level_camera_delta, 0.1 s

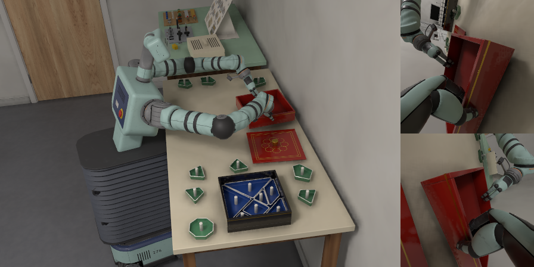R 256 1073 1626, 49 87 11, -21 0 98, 2, tips 13 33 104, 19 47 106, 4 47 105. L 211 1073 1838, 49 87 10, -21 0 98, 2, tips 13 -31 104, 17 -45 105, 3 -45 106. Base. Camera 1924, -4 57 82, 100 7 0

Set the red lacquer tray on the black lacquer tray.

R499472501500500500498t501518492i498488495m500494497 L499472501500500500498t502482493i500512495m501507496 B500500500
